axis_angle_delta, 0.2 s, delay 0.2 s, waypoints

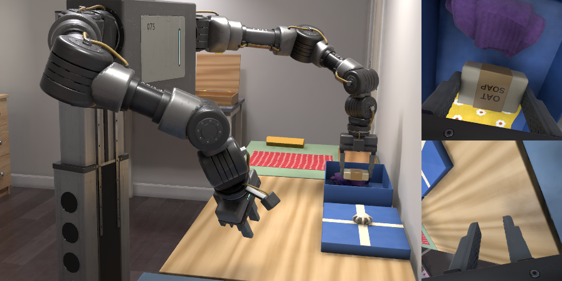R 513 -276 119, 0 64 -77, 0 -77 -64, 30. L 551 457 66, 0 0 -100, 96 27 -1, 74. Base. Camera 957 -1305 523, -45 87 -20, 89 47 1

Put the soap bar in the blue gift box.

right position: -0.1 0.1 0.0; rotation: -0.83 -0.24 -0.50 0.1
left position: -0.1 0.0 -3.5; rotation: -0.03 -1.00 -0.08 0.2; gripper: 6.5
base: 0.0 0.0 0.0
